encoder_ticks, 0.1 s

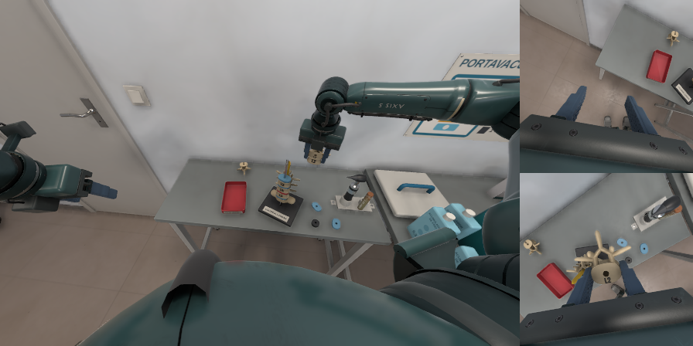R joints 105 61 -109 110 -96 82 91, 460 -313 285, 14 -13 -98, -67 -75 0, 44. L joints 121 70 -117 129 79 -69 -129, 430 262 340, 43 -7 -90, -17 -99 -1, 66. Torso joints 477. Base. Camera 106 -23 646, 67 -20 -72, -29 -96 0
3245,2739,804,3296,950,2982,3079,44,3424,2848,718,3521,2950,1266,583,66,477,0,0,2048

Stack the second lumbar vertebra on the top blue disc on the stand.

3264,2709,828,3349,976,3027,3188,39,3424,2847,719,3521,2950,1265,584,66,477,0,0,2048
